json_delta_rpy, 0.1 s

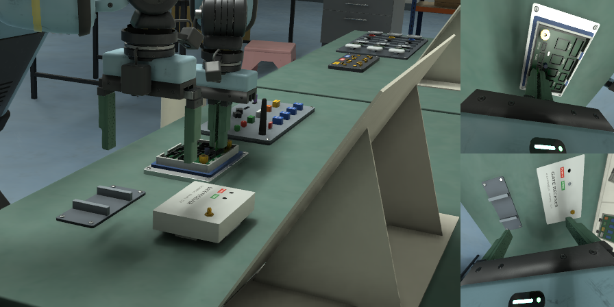R 610 -268 114, 1 0 -100, 100 5 1, 109. L 571 26 43, 0 -1 -100, -100 -6 0, 4. Base. Camera 1104 -1095 412, -39 87 -30, 90 43 5

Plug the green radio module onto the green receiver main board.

{"left": {"position": {"x": 0.1, "y": 0.0, "z": -0.3}, "grip": 0.17}}
